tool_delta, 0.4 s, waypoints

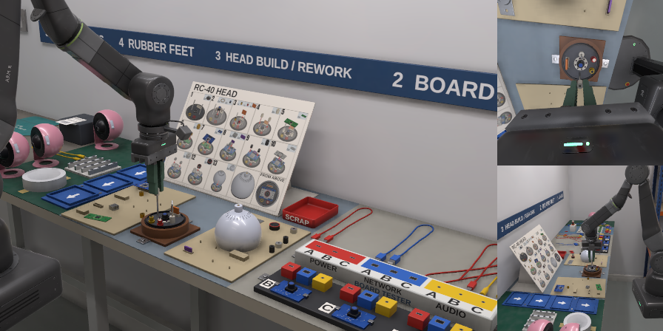R -206 491 1264, 0 100 -1, -47 -1 -88, 11. Base. Camera 596, 0 33 95, 100 -1 0

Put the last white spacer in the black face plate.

R500499511500500500497
